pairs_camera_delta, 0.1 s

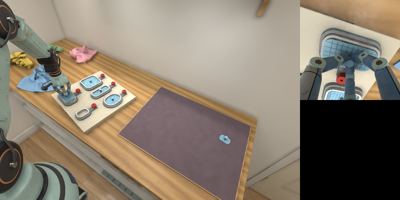R -506 -38 928, -4 68 73, -56 -62 55, 6, tips 0 -12 146, 10 6 146, -9 5 146. Base. Camera 1551, 4 -69 -72

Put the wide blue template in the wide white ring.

position x=+0 y=-1 z=+1 rotation rx=+0.0 ry=+0.3 rz=+0.4 grip=+6 thumb thumb_x=+0 thumb_y=+19 thumb_z=-11 index index_x=-24 index_y=-15 index_z=-18 middle middle_x=+25 middle_y=-14 middle_z=-19 | base forward=+0 left=+0 turn_left=+0.0
